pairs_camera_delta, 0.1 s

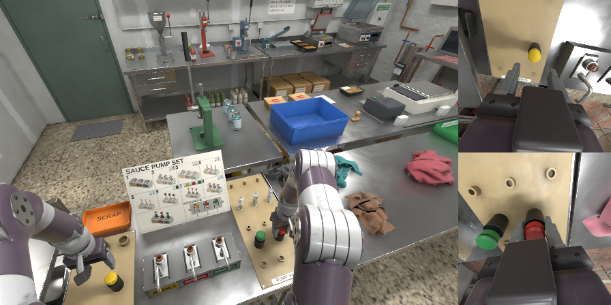R 211 326 880, 0 77 64, 96 -19 23, 41. L -403 359 667, 0 76 65, 95 -19 23, 58. Base. Camera 1701, 0 -76 -65

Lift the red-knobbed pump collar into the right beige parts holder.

R: position x=+0 y=+6 z=+5 rotation rx=+0.1 ry=-0.1 rz=-0.1 grip=-6 | L: position x=+0 y=+0 z=+0 rotation rx=+0.0 ry=+0.0 rz=+0.0 | base forward=+0 left=+0 turn_left=+0.0
